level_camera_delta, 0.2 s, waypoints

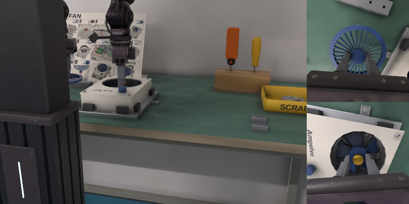R -102 274 1058, 0 100 0, -1 0 100, 37. L -314 260 1113, 0 100 0, 100 0 -7, 37. Base. Camera 337, 0 31 95, 100 0 0

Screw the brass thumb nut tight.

R500501500500458500500 L500500500500500500490 B500500500
